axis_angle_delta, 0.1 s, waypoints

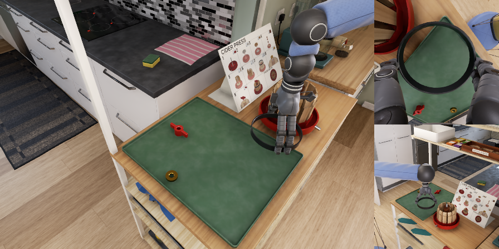R 636 -289 133, 0 0 -100, -82 58 0, 152, tips 0 -98 173, 15 95 175, -15 96 175. Base. Camera 295 296 736, 61 -38 -69, -53 -85 -1

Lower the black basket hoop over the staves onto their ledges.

position: 1.6 -3.1 5.5; rotation: 0.23 0.11 -0.97 0.5; thumb: 0.0 2.0 0.7; index: 0.0 -1.4 0.5; middle: 0.0 -1.7 0.6
base: 0.0 0.0 0.0
